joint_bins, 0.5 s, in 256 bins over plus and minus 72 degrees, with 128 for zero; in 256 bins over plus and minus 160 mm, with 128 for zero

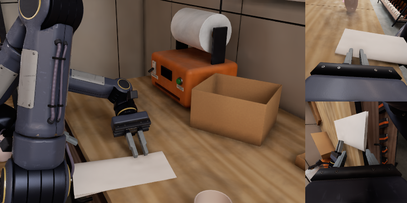R joints -44 25 28 137 -50 88 69, 247 -138 943, 44 -61 -66, -39 53 -75, 60. L joints -33 78 13 49 30 77 74, 374 -299 896, -64 -56 -53, -66 75 0, 20. Torso joints 444. Camera -334 -585 1383, 87 30 -40, 33 -94 0

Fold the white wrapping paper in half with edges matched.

118 160 117 131 116 127 159 140 128 128 128 128 128 128 128 46 128
